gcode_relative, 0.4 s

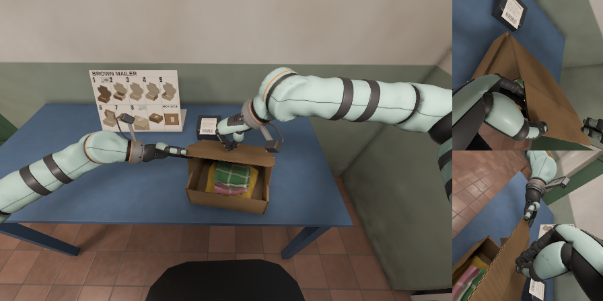R 399 -20 340, 13 -2 -99, 28 96 1, 0, tips 11 33 104, 18 40 105, 3 41 105. L 412 97 299, -19 -98 0, -60 11 79, 33, tips 15 -16 104, 17 -62 105, 3 -62 105. Base. Head -2 49. Camera 82 -1 702, 64 -2 -77, -3 -100 0

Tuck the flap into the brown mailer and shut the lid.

T1 G91 G1 X-7.3 Y1.7 Z-6.5 A-0.3 B-1.5 C0.0 S0.3
T2 G91 G1 X-1.8 Y0.8 Z-6.9 A-1.8 B-8.2 C0.1 S17.6
T2 M100 (thumb) 1.9 -6.7 -0.2
T2 M100 (index) -0.5 4.2 -0.6
T2 M100 (middle) 0.0 2.4 -0.5
